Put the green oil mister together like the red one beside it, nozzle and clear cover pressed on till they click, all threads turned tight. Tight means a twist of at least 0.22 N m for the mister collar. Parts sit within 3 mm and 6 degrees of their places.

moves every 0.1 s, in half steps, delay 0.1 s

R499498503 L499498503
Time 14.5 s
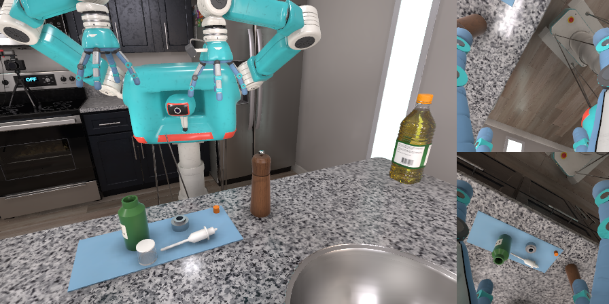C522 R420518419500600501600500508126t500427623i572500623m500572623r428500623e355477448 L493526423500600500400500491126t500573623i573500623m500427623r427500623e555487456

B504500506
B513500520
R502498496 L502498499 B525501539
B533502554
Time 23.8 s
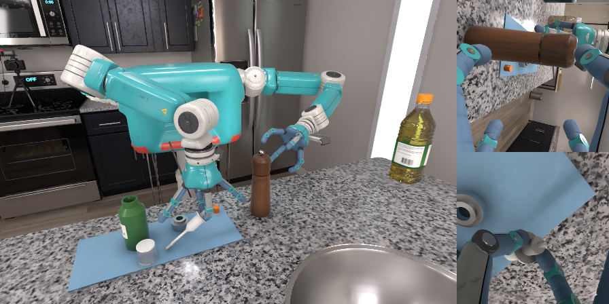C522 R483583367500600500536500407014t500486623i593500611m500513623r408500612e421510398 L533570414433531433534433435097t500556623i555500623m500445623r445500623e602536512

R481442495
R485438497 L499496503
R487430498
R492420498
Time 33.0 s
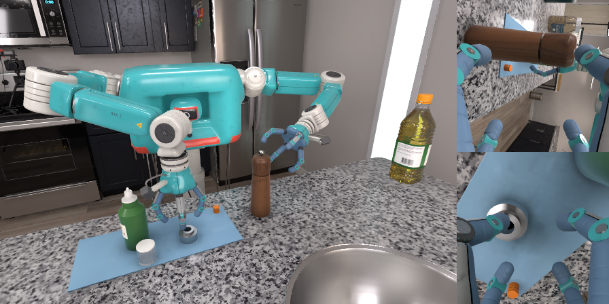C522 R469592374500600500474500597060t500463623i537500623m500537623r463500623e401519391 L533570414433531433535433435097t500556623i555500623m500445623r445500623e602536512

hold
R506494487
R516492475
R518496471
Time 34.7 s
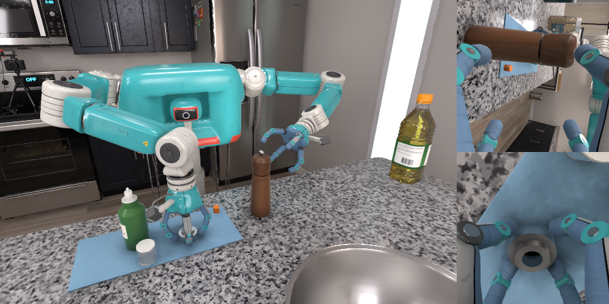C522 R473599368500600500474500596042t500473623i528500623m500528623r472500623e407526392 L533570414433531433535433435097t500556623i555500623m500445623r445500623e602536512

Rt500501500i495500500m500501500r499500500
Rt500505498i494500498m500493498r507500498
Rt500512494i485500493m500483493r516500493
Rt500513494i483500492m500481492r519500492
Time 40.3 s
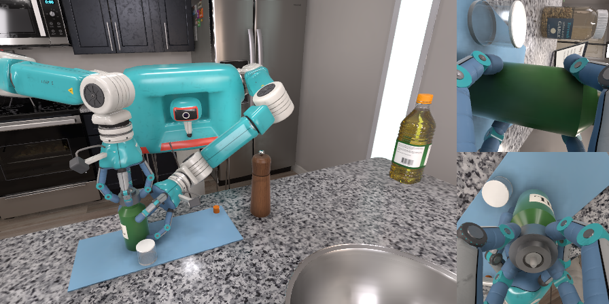C522 R445571364499600500477500597036t500476623i524500622m500526622r475500622e379509393 L446589365444525421548432445072t500545623i543500623m500459623r459500623e531536432

R497500499500604500500i477501489m498475489r524501489
R497500499500604500500i477501489m498475489r524501489e502486503
R499500498500606500500t500516493i477501489m498475489r524501489
R500500500500606500500i477501489m498475488r524501489 L499498503
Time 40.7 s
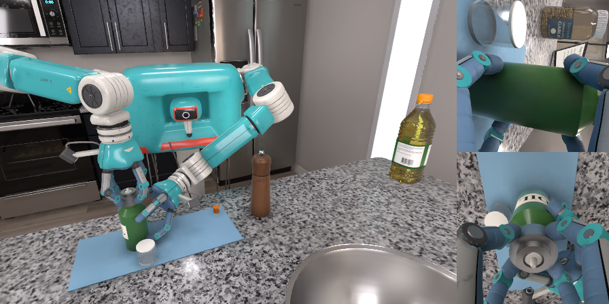C522 R445571364500600501551499586036t500476623i524500622m500526623r475500622e379507394 L446589365445525421548432445072t500545623i543500623m500459623r459500623e531536432

R497500499502604499500i477501489m498475488r524501489
R497500499501604497500i477501489m498475488r524501489e498488504
R499500498500606500500i477501489m498475488r524501489
R498500501500606500500i477501489m498475488r524501489
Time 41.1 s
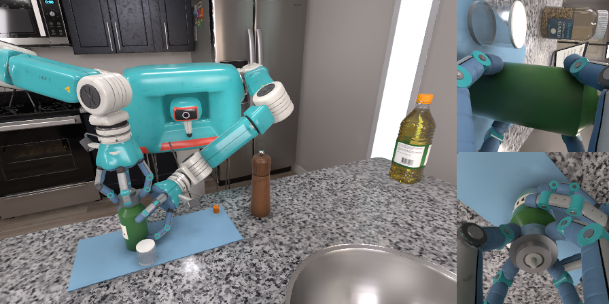C522 R444571364501600501597499525036t500476623i524500622m500526623r475500622e379504394 L446589365445525421548432445072t500545623i544500623m500459623r459500623e531536432

R497500499500604500500i477502489m498475488r523502489e502488503
R497500499500604500500i477502489m498475488r523502489
R497500499500604500500i477502489m498475488r523502489e505484504
R497500499499604498500i477502489m498475488r523502489
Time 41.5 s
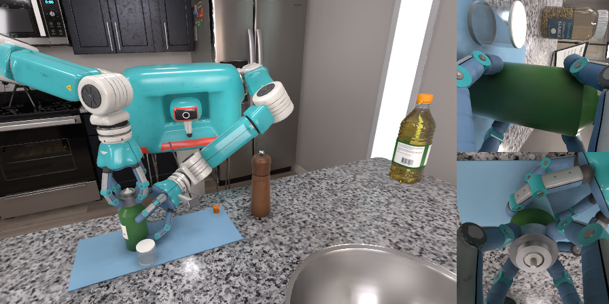C522 R444571364501600500587500451036t500476623i524500622m500526623r475500622e380502395 L446589365445525421548432445072t500545623i544500623m500459623r459500623e531536432

R497500499499606498500i477502489m498475488r523502489
R497500499502606499500i477502489m498475488r523502489e507484505
R497500499502604499500i477502489m498475488r523502489
R498500501500604500500i477502489m498475488r523502489 Lm501533488
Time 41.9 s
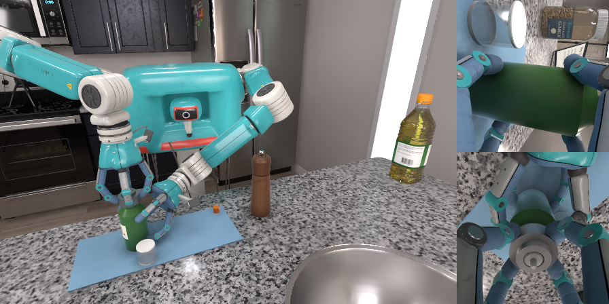C522 R445571364501600500528500404036t500476623i524500622m500526623r475500622e381498396 L446589365445525421548432445072t500545623i543500623m500459623r459500623e531536432

R497500502500606500500i477502489m498476488r523502489e510482506 Li465499489m501533488r533499488
R497500502500606500500i477502489m498476488r523502489 Li466499489m501533488r533499488
R497500502500604500500i477502489m498476489r523502490 Lm501533488r533499488
R498500501500604500500i477502489m498476489r523502490e513484506 Li466499489m501533488r533499488
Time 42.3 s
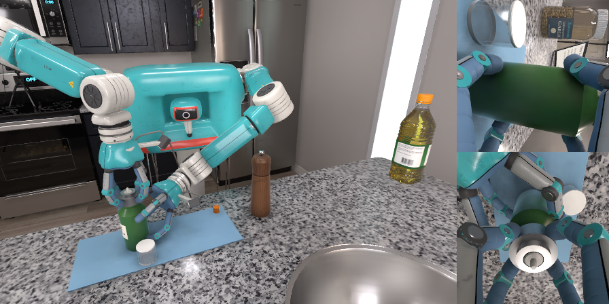C522 R445572364500600499453499412036t500476623i524500622m500526622r475500622e383494397 L446589365444525421548431445072t500545623i544500623m500459623r459500623e531536432

R498500501500604500500i477502489m497476488r523502489 Lm501533488r533499488
R498500501500606500500i477502489m497476488r523502489 Li466499489m501533488r533499488
R498500501500606500500i477502489m497476488r523502489e517482506 Li466499489m502533488r533499488
R498500501500600500500i477502489m497476488r523502489 Li466499489m502533488r533499488
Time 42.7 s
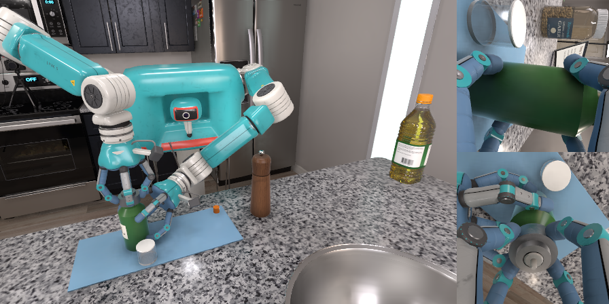C522 R445572364500600499404499471036t500476623i524500622m500526622r475500622e386491399 L446589365444525421548431445072t500545623i544500623m500459623r459500623e531536432

R498500501500582500500i477502489m497476488r523502489 Li466499489m502533488r533499488
R498500501500560500500i477502489m497476488r523502489 Li466499489m502533488r533499488
R499500503500532500500i477502489m497476488r523502489e509492504 Li466499489m502533488r533499488
R499500503500512500500i477502489m497476488r523502489 Li466499489m502533488r533499488
